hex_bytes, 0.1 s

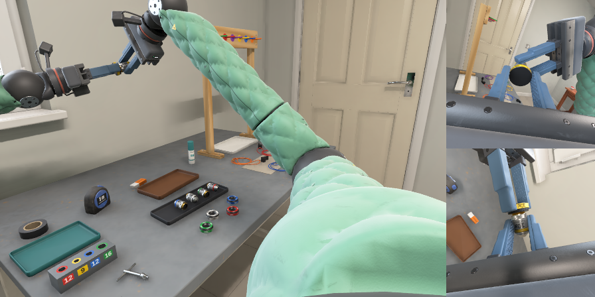R -263 3 776, -69 58 44, -44 -81 39, 23. L -295 12 762, 82 -17 54, 53 -14 -84, 34. Camera 408, -1 31 95, 100 3 0

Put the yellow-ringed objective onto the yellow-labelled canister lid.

8008008008067F97FEB2E800800800800800800FFF
